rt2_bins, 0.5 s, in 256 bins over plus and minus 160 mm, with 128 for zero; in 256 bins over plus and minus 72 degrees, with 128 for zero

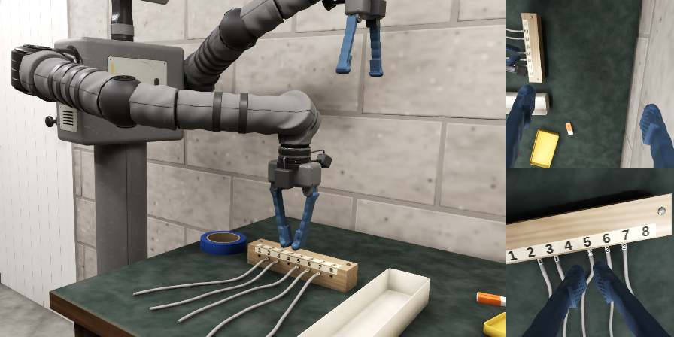R 655 15 84, 2 1 -100, 99 13 2, 10. L 627 265 435, -1 0 -100, 0 100 0, 124. Camera 1225 -672 373, -70 70 -16, 70 71 3

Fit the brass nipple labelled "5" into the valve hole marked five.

0 128 128 164 128 128 128 173 128 128 128 128 128 128 0
